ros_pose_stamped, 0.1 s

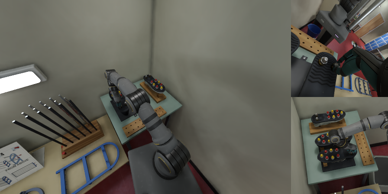R 464 173 938, 0 0 -100, -100 7 0, 4, tips 13 28 104, 13 53 106, 5 37 60. Base. Camera 14 135 1491, 63 -21 -75, -32 -95 0
pose: {position: {x: 0.4638, y: 0.1735, z: 0.9376}, orientation: {x: -0.682, y: 0.732, z: 0.001, w: 0.000}}
gripper: {position: 0.0042}
thumb: {thumb_x: 0.0126, thumb_y: 0.0279, thumb_z: 0.1043}
index: {index_x: 0.0130, index_y: 0.0527, index_z: 0.1059}
middle: {middle_x: 0.0052, middle_y: 0.0366, middle_z: 0.0600}
base: {forward: 0.0000, left: 0.0000, turn_left: 0.000}

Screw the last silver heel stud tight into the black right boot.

pose: {position: {x: 0.4645, y: 0.1732, z: 0.9382}, orientation: {x: -0.559, y: 0.829, z: 0.001, w: 0.000}}
gripper: {position: 0.0000}
thumb: {thumb_x: 0.0148, thumb_y: 0.0450, thumb_z: 0.0978}
index: {index_x: 0.0167, index_y: 0.0311, index_z: 0.0979}
middle: {middle_x: 0.0052, middle_y: 0.0366, middle_z: 0.0570}
